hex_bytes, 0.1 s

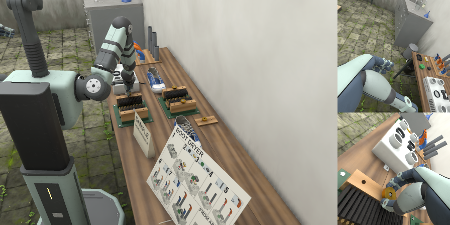R -234 876 1405, 0 100 0, -8 0 100, 21, tips 13 22 104, 21 54 105, 6 57 106, -9 35 47. L -817 518 1439, 84 42 34, 50 -38 -78, 81, tips 13 10 103, 18 -89 104, 3 -89 105, -11 -90 102. Base. Camera 967, 0 59 81, 100 -1 0

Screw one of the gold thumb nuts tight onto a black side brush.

7F98037FF7EF8019E9EAA8008008008008008007FB7ED7F5800800800801806802800800800000800800800800800800800800800800800800800800800
